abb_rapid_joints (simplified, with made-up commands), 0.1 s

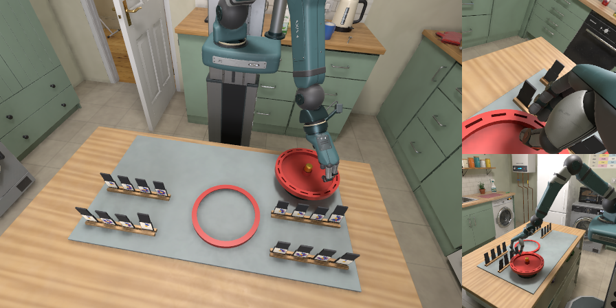R joints -37 46 108 -12 26, 512 374 954, -10 25 -96, 96 28 -3, 22, tips 15 28 124, 21 64 126, 4 65 125. Torso joints 764. Base. Camera 1002 129 1479, -69 -7 -72, -15 99 5
MoveAbsJ [-36.8,46.1,107.9,-12.3,26.0], v10, fine, tool0;
g_MoveTo 21.9;
Set_thumb [15.3,27.6,124.4];
Set_index [21.3,64.3,125.7];
Set_middle [3.9,64.7,125.4];
Set_torso [763.7];
Set_base [0.0,0.0,0.0];

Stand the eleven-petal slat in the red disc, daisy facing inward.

MoveAbsJ [-36.3,47.9,105.1,-13.5,30.0], v150, fine, tool0;
g_MoveTo 11.4;
Set_thumb [15.2,33.1,123.4];
Set_index [20.8,60.6,124.7];
Set_middle [3.8,62.9,125.3];
Set_base [0.2,0.0,0.0];
